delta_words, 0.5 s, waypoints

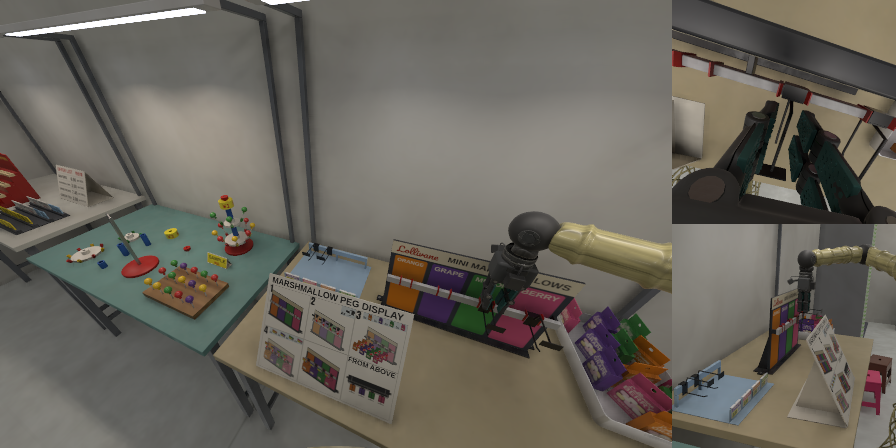R 432 513 400, 0 100 -1, 92 0 -38, 24. Base. Camera 761, 0 55 84, 100 0 0

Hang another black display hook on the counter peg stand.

R left 116 up 15 away 44 tipaway 0 B500500500
